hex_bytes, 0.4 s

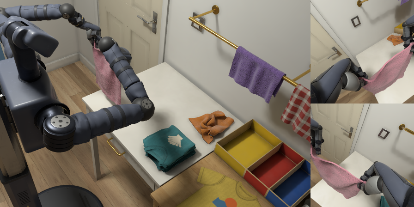R -124 957 1262, -16 97 16, 70 -1 72, 0, tips 15 39 125, 18 52 126, 3 48 126, -13 47 121, -28 49 109. L -249 957 1416, 13 97 -19, -85 1 -53, 0, tips 16 -39 125, 25 -50 126, 4 -48 125, -12 -47 122, -28 -49 109. Base. Camera 2095, 4 69 72, 100 -6 0

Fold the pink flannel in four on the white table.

97B6D399F8D981782EFEB8008008008008008008008008008008008008008008006419938D67298177CCFFF800800800800800800800800800800800800800800800800800800
